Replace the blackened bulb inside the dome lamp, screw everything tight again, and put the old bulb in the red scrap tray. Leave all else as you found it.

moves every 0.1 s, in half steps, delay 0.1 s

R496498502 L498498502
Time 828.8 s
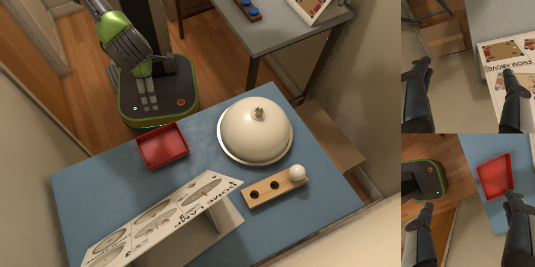C562 R453673375500600500513500401126t500425646i512574647m488574647e406593426 L606667469500600500487500599126t500575645i512426647m488426647e526609481

R498492504e504488496 L498492502
R498480504e504476496 L498478502e504478498
R498460504e502460498 L498460502e502462498
R496442504e500450500 L496442502e502450498
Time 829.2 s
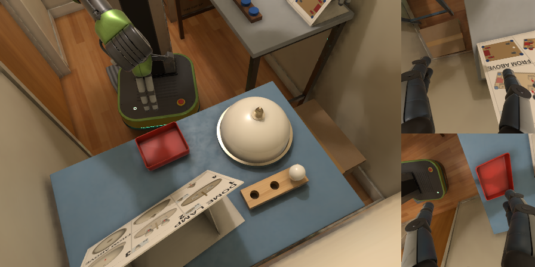C562 R453671375500600500513500401126t500425646i512574647m488574647e406593426 L606666469500600500487500599126t500575645i512426647m488426647e526609481

R496432504e502440496 L496432502e502442498
R496430504e504432494 L496430502e502438498
R496432502e506428494 L498432502e504436498
R496440502e504432496 L498440502e504436498
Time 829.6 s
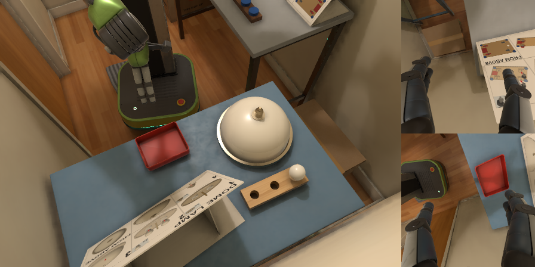C562 R453661376500600500513500401126t500425646i512574647m488574647e406585426 L606655470500600500487500599126t500575645i512426647m488426647e526600481

R496456502e504436494 L498456502e504442498
R496474504e504456494
hold
hold
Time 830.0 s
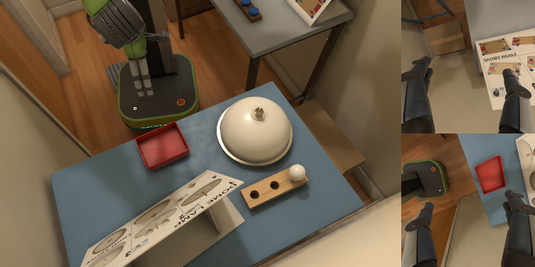C562 R453655376500600500513500401126t500425646i512574647m488574647e406576426 L606649470500600500487500599126t500575645i512426647m488426647e526592481

hold
hold
B504499501
B513497503
B524494506
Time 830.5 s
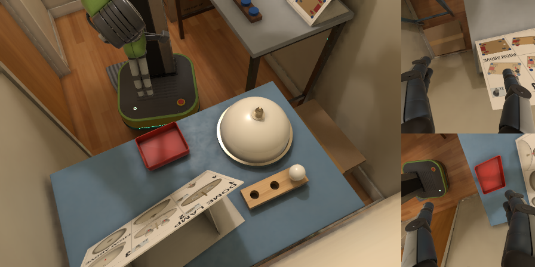C562 R453654375500600500513500401126t500425646i512574647m488574647e406575425 L606649469500600500487500599126t500575645i512426647m488426647e526591480

B534491508
B542489510
B547488511
B549488511
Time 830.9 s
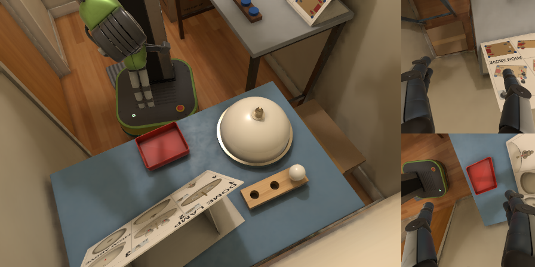C562 R454654363500600500515500401126t500425646i512574647m488574647e406575411 L605649460500600500485500599126t500575645i512426647m488426647e525591469

B548488511
B544489511
L498496508 B537491509
B529493507
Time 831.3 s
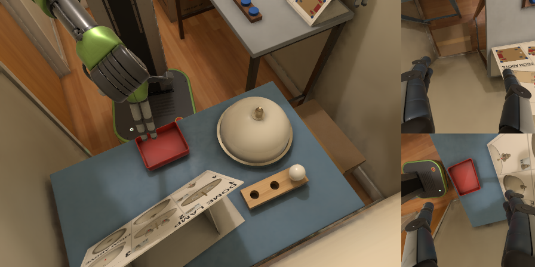C562 R457655342500600500518500402126t500425646i512574647m488574647e407575391 L604649445500600500482500598126t500575645i512426647m488426647e524591452

B519496504
hold
hold
hold
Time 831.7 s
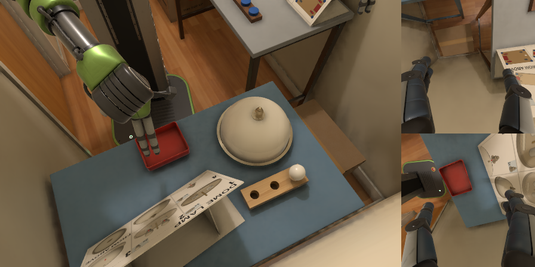C562 R459655334500600500520500402126t500425646i512574647m488574647e408576382 L605649438500600500480500598126t500575645i512426647m488426647e524591445

hold
hold
hold
hold
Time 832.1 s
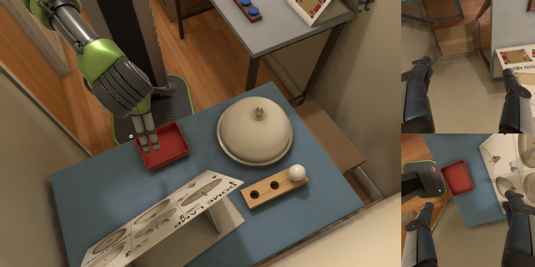C562 R458654336500600500520500402126t500425646i512574647m488574647e408575382 L605649440500600500480500598126t500575645i512426647m488426647e524591445

hold
hold
hold
hold
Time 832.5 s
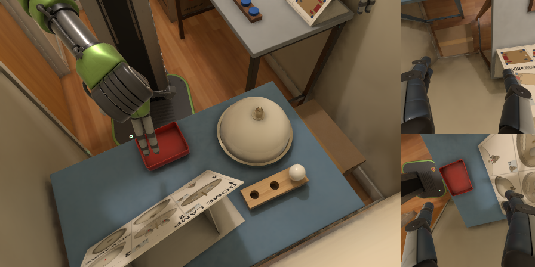C562 R458655334500600500520500402126t500425646i512574647m488574647e408575382 L605649439500600500480500598126t500575645i512426647m488426647e524591445

hold
hold
hold
L473506477500528500500t500491500i500509500m500509500
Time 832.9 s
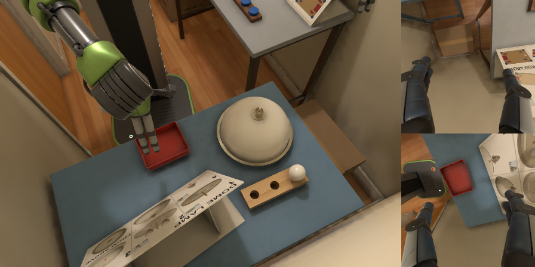C562 R458654335500600500520500402126t500425646i512574647m488574647e408575382 L605649439500600500480500598126t500575645i512426647m488426647e524591445

L448516450498558500500t500488500i500512500m500512500
L419526421496586500500t500489500i500511500m500511500
L402530403496600500500t500489499i500511499m500511499
L392532394496604500500t500489500i500511500m500511500
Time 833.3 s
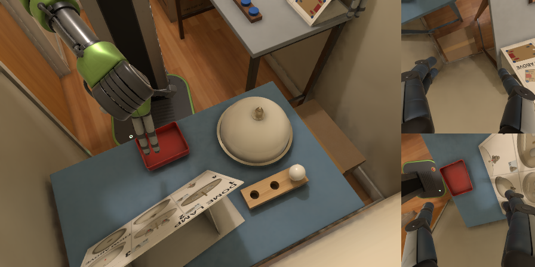C562 R459654335500600500520500402126t500425646i512574647m488574647e408575382 L599651433499600499504501600110t500564646i512437647m488437647e516596444

L390532388496604500500t500489500i500511500m500511500
L392532388496600500500t500488500i500512500m500512500
L392532386496596500500t500488500i500512500m500512500
L392532388498594500500t500489500i500512500m500512500
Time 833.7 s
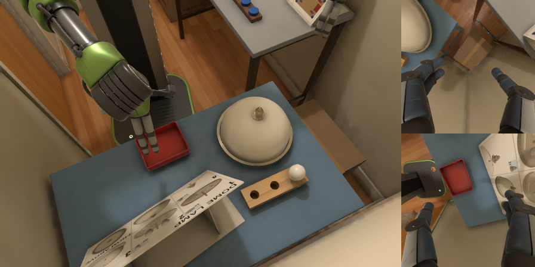C562 R458655335500600500520500402126t500425646i512574647m488574647e408575382 L582656415498600498557503582085t500552646i512450647m488450647e498605444

L390530386498592502500t500488500i500512500m500512500
L388530386498592502500t500496500i500503500m500503500
L388530386496592504500t500487498i500510499m500510499
L388530386496592502500t500499500i500501500m500501500
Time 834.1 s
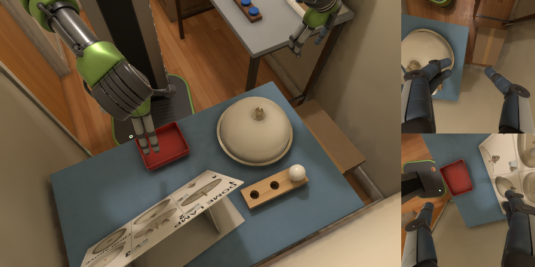C562 R458654335500600500520500402126t500425646i512574647m488574647e408575382 L566662396496600499590504543059t500539646i512463647m488463647e486608446

L390530386496594504500t500489498i500509499m500509499
L390530386498596504500t500502500i500500501m500500501
L392530386498598504500t500501500
L398530394498596504500t500504501i500498500m500498500
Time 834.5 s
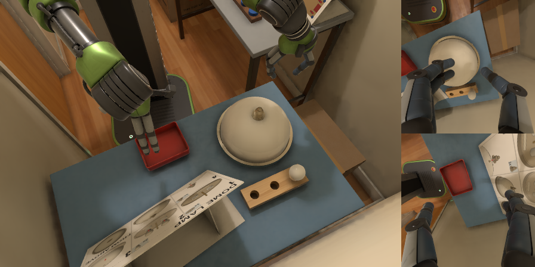C562 R458654335500600500520500402126t500425646i512574647m488574647e408575382 L548667378495600501600505493046t500531644i512468646m488468646e480609447

L413528407498588502500
L440518438498562502500
hold
L488502488
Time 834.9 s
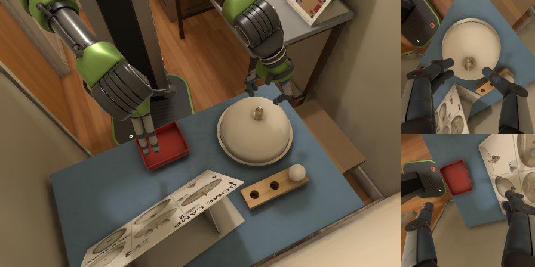C562 R458654335500600500520500402126t500425646i512574647m488574647e408575382 L534671363495600504584507447051t500535645i512466646m488466646e478609445

hold
hold
hold
hold
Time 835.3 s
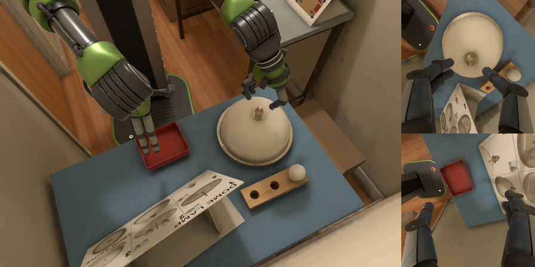C562 R458654335500600500520500402126t500425646i512574647m488574647e408575382 L533672361494600504581507442052t500535645i512466646m488466646e478609444

hold
L496496502
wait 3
L498522498
L500546496
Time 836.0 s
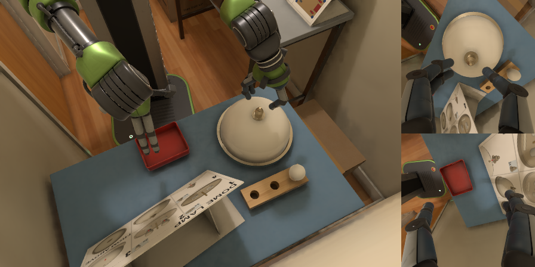C562 R458654335500600500520500402126t500425646i512574647m488574647e408575382 L533672361494600504581507442052t500535645i512466646m488466646e478609444

L502560494
L500560498
L500552500
L498542502
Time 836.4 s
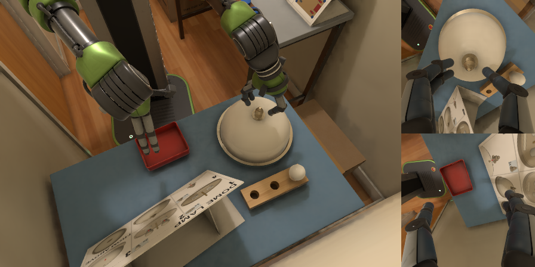C562 R458654335500600500520500402126t500425646i512574647m488574647e408575382 L533680360494600504581507442052t500535645i512466646m488466646e479608442

L498526502
hold
hold
hold
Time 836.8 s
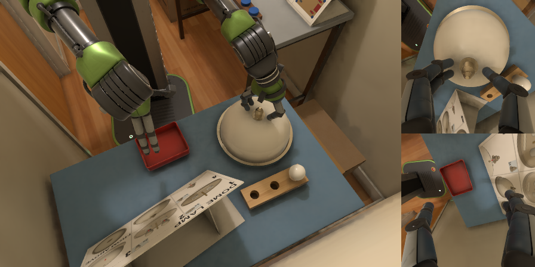C562 R458654335500600500520500402126t500425646i512574647m488574647e408575382 L533685360494600504581507442052t500535645i512466646m488466646e480608441

hold
Lt500492500i500508500m500508500
Lt500488500i500512500m500512500
Lt500488500i500512500m500512500
Lt500488500i500512500m500512500
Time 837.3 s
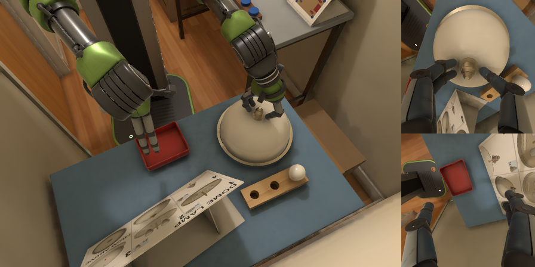C562 R458654335500600500520500402126t500425646i512574647m488574647e408575382 L533686360494600504581507442036t500527645i512474646m488474646e480608441

Lt500488500i500512500m500512500
Lt500496500i500502500m500502500
Lt500494497i500503498m500503498
Lt500485492i500508495m500510495
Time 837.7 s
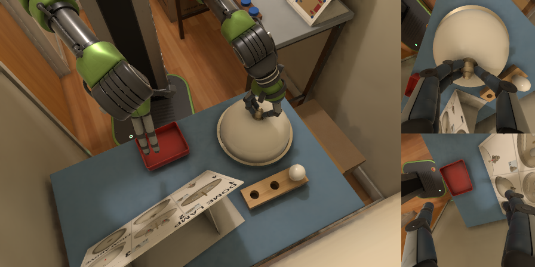C562 R458654335500600500520500402126t500425646i512574647m488574647e408575382 L533686360494600504581507442019t500519646i512484646m488482647e480608441

Lt500476487i500517492m500518492
Lt500476488i500515494
L494496502500478500500i500514495m500519493
L494496504500436500500t500477489i500514495
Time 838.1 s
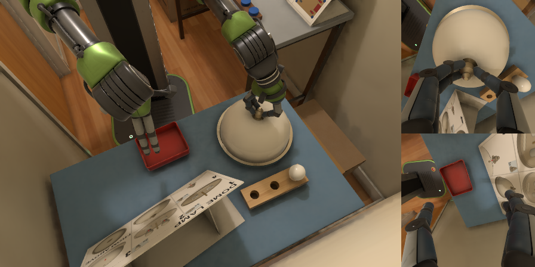C562 R459655335500600500520500402126t500425646i512574647m488574647e408575382 L534686360494600504582507443014t500516644i512487644m488484645e480608441

L494496504500396500500
L494496504500368500500
L496496502500354498500
L496496502500348498500
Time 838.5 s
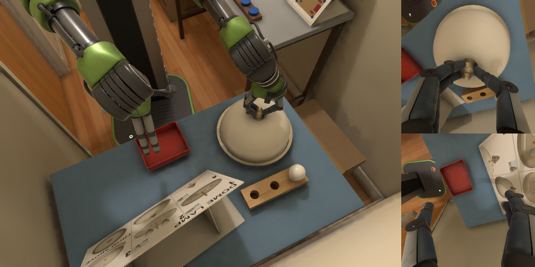C562 R459655335500600500520500402126t500425646i512574647m488574647e408575382 L533686360492600500599508492014t500517644i512488644m488484645e481607438

L496496502502346498500
L496496500502346498500
L496496500502346498500
L496496500502346498500
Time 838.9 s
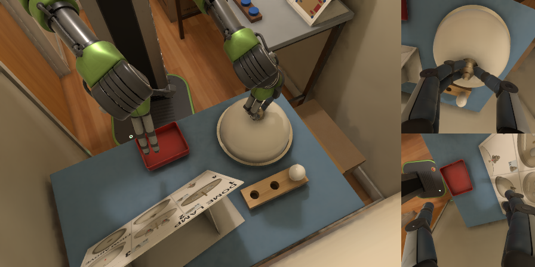C562 R458654335500600500520500402126t500425646i512574647m488574647e408575382 L533686361494600494573508568014t500517644i512488644m488484646e485603427

L498496500502346500500
L498496500502346502500
L498494500502346502500
L500494500502344502500
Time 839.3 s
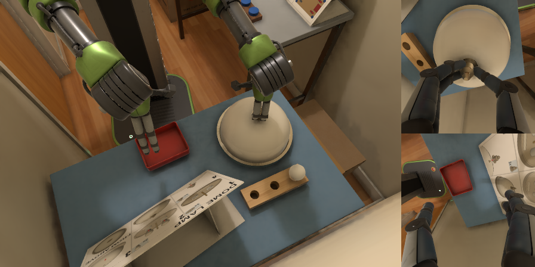C562 R458654335500600500520500402126t500425646i512574647m488574647e408575382 L532686360501600492498508600013t500517644i512488644m488484646e492598419

L500496500502344502500
L500496500502344502500
L502496500502346502500
L502496500500346502500
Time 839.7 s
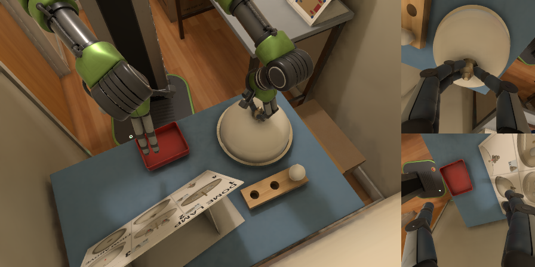C562 R458654335500600500520500402126t500425646i512574647m488574647e408575382 L532686360506600495425508565013t500517644i512488644m488484646e497596417

L502496502500344502500
L502496502498344502500
L502494504498344502500
L502496504498344502500
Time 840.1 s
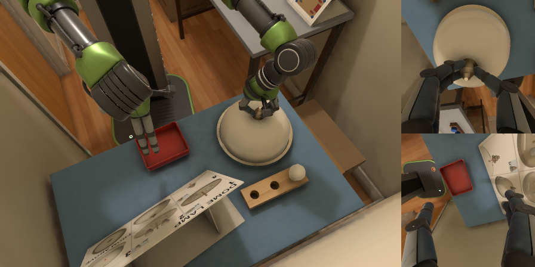C562 R458655335500600500520500402126t500425646i512574647m488574647e408575382 L532686359508600502401508488013t500517644i512488644m488484646e496599424

L500496504498344502500
L500496506498344500500
L500496506498346500500
L498496506498348500500
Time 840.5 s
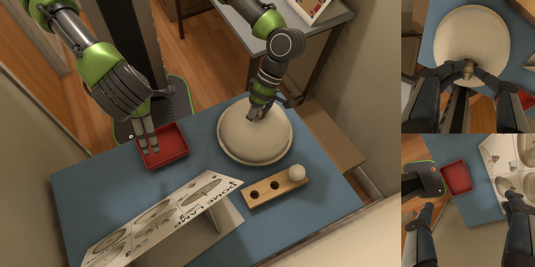C562 R458655335500600500520500402126t500425646i512574647m488574647e408575382 L533686359504600507443508418013t500517644i512488644m488484646e490605434

L498494506496364500500
L496494504496406498500
L496494504496448498500
Lt500477490m500519491
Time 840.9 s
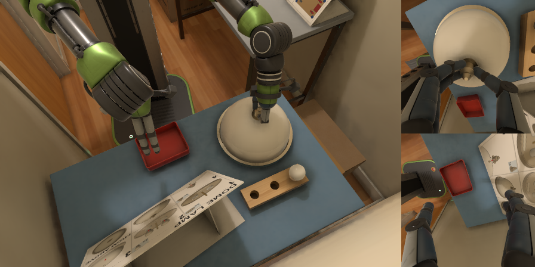C562 R459655335500600500520500402126t500425646i512574647m488574647e408575382 L533686360499600508507508401013t500517644i512488644m488484646e483607441

hold
hold
hold
Lt500485494i500509497m500513495
L496496504500508500500t500496499i500502499m500503499
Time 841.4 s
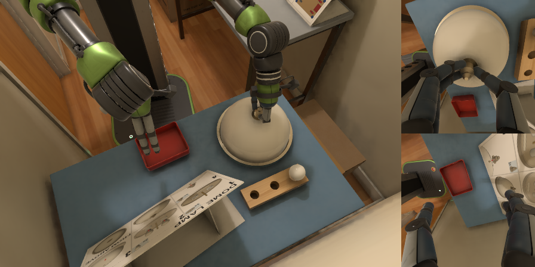C562 R459655335500600500520500402126t500425646i512574647m488574647e408575382 L533686360499600507512507401014t500517644i512488644m488484646e482608442

L494494504500546500500t500501500i500499500m500499500
L494494504500592500500t500502500i500498500m500498500
L492494502500628500500t500503500i500497500m500496500
L494496500500646500500t500504499i500493500m500493500
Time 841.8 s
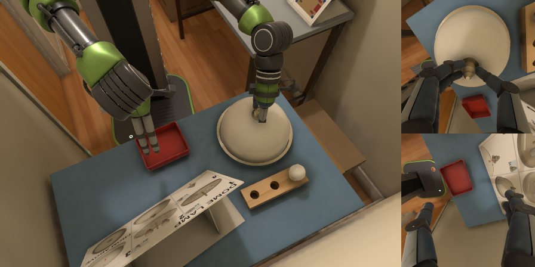C562 R458654335500600500520500402126t500425646i512574647m488574647e408575382 L533685360501600508485508401020t500521645i512486645m488483646e483607441

L494496500498652502500t500505499i500491501m500493500
L496496500498652502500t500505500i500492501
L496496500500652504500t500503501i500494502m500497501
L496496500500652502500t500501501
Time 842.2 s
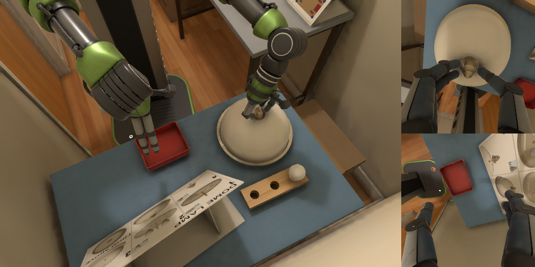C562 R458654335500600500520500402126t500425646i512574647m488574647e408575382 L533685360507600504417508444032t500526645i512478645m488476646e490604434

L496494502502654502500i500498501
L496494504502654502500m500499500
L496494504502654502500
L496494504502652502500
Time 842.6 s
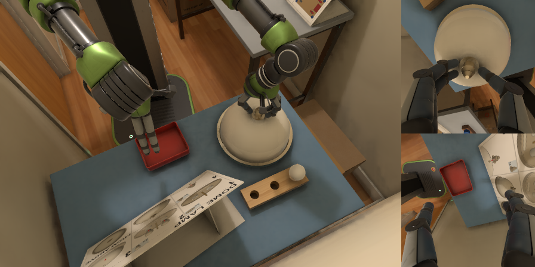C562 R458655335500600500520500402126t500425646i512574647m488574647e408575382 L533685360508600498403508524035t500527645i512475647m488475647e496599424

L498496504502652502500
L498496504502652500500
L498496504504654500500
L498496504502654498500
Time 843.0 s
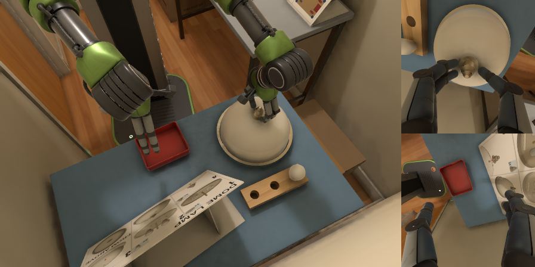C562 R458655335500600500520500402126t500425646i512574647m488574647e408575382 L533685360503600493453508588035t500527645i512475647m488474647e496596418

L500496502502654498500
L500496502502652498500
L500496502502652498500
L500496502502654498500
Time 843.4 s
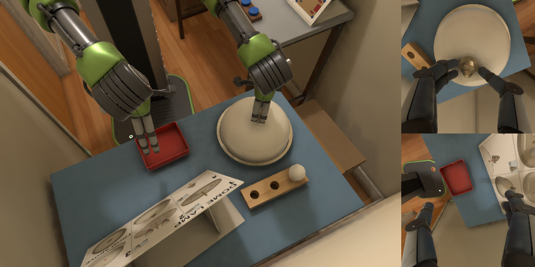C562 R458655335500600500520500402126t500425646i512574647m488574647e408575382 L533685360497600492534508594035t500527645i512475647m488474647e491599420

L498496502502654498500
L498498502500654498500
L498498500500654498500
L498500500498652498500
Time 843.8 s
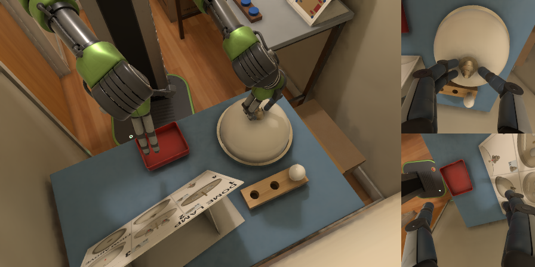C562 R458654335500600500520500402126t500425646i512574647m488574647e408575382 L533685360492600498593508537035t500527645i512475647m488474647e485604429

L498500500498650498500
L498500500496644498500
L500498498496606496500
L502498498494562496500
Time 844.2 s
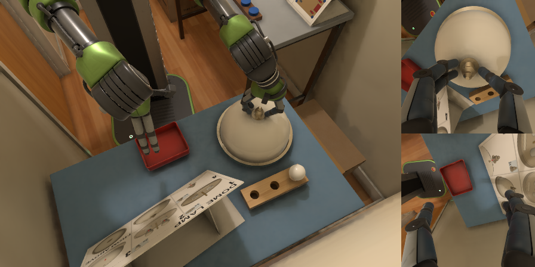C562 R458654335500600500520500402126t500425646i512574647m488574647e408575382 L533686360492600505590509458035t500527645i512475647m488474647e481607438

hold
hold
hold
hold
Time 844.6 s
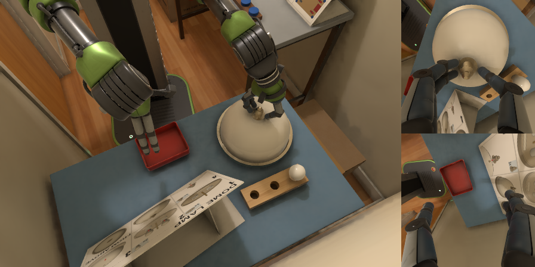C562 R458654335500600500520500402126t500425646i512574647m488574647e408575382 L533686360494600504582507442035t500527645i512475647m488474647e480608441

Lt500497500i500503500m500504500
Lt500489500i500512500m500512500
Lt500488500i500512500m500512500
Lt500488500i500511500m500511500
Lt500495498i500504498m500504498
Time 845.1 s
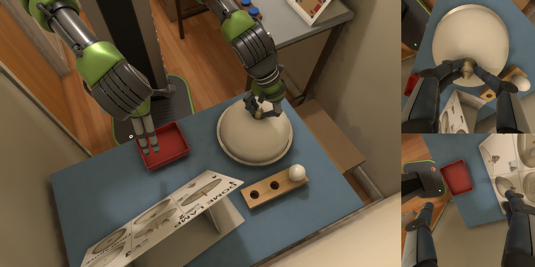C562 R458654335500600500520500402126t500425646i512574647m488574647e408575382 L533686360494600503582507442018t500518646i512484647m488483647e480608441

Lt500487493i500510495m500511495
L498498500500496500500t500478487i500517491m500518491
L496496502500460500500t500476487i500518491m500519491
L496496504500418500500m500519491
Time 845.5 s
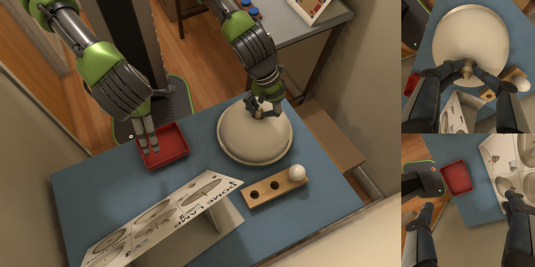C562 R458655335500600500520500402126t500425646i512574647m488574647e408575382 L533686360494600504582507444014t500516644i512486646m488484646e480608441

L496494504500380500500i500517493
L498494504500358500500
L498494504500350498500
L498494504502346498500
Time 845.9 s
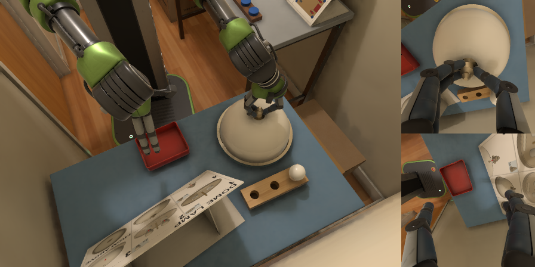C562 R459654335500600500520500402126t500425646i512574647m488574647e408575382 L533686360492600499600508502013t500516644i512487645m488485646e481607437

L498494504502346498500
L496494504502344500500
L496494502502344500500
L496494502502346500500
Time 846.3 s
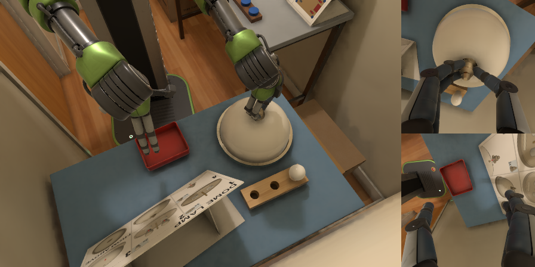C562 R458654335500600500520500402126t500425646i512574647m488574647e408575382 L533686361495600493565508575013t500516644i512486645m488485646e486603426

L496494502504346500500
L496494502502346502500
L496494502502346502500
L498494502502346502500
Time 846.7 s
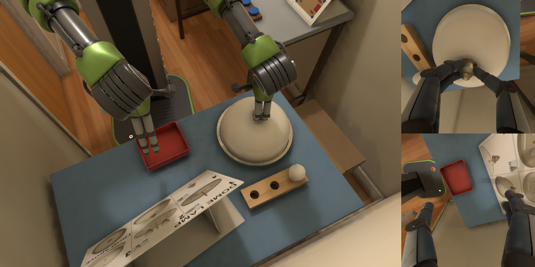C562 R458654335500600500520500402126t500425646i512574647m488574647e408575382 L532686361502600492488508599013t500516644i512486645m488485646e493597418

L498494502502346502500
L498494502500344502500
L498494502500344502500
L498494502500344502500
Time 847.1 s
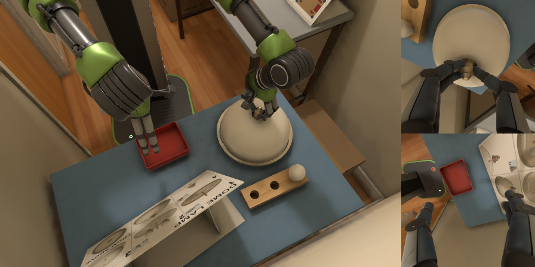C562 R458655335500600500520500402126t500425646i512574647m488574647e408575382 L532686360507600496418508557013t500516644i512486645m488485646e497596418

L498494502500344502500
L498494502498344502500
L498494502498344502500
L498494502496344502500
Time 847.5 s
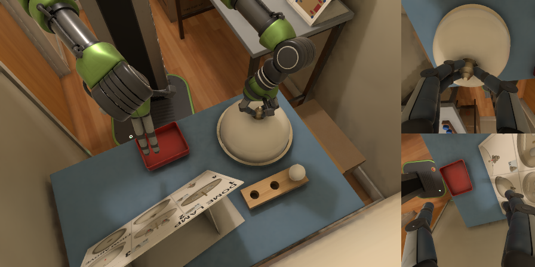C562 R458655335500600500520500402126t500425646i512574647m488574647e408575382 L532686360508600503403508477013t500516644i512486646m488485646e495600426

L500494502498344502500
L500494504498346500500
L500494504498348500500
L498494504496352498500
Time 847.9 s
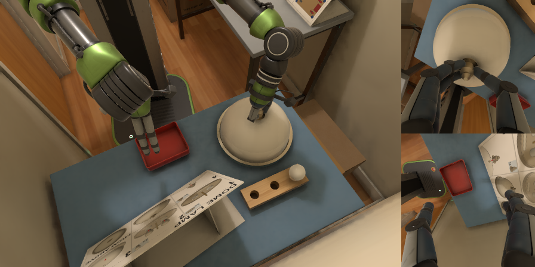C562 R458655335500600500520500402126t500425646i512574647m488574647e408575382 L533686359503600508452509413013t500516644i512487645m488485646e488605436

L498494502496382498500
L496494502494428498500
hold
L496494502498488500500
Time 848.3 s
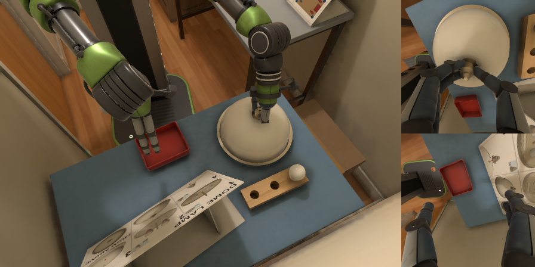C562 R459655335500600500520500402126t500425646i512574647m488574647e408575382 L533686360499600507509507401013t500516644i512487645m488485646e483608441

hold
L496494502500498500500
hold
Lt500480491i500514494m500518493
Lt500491496i500507497m500508497
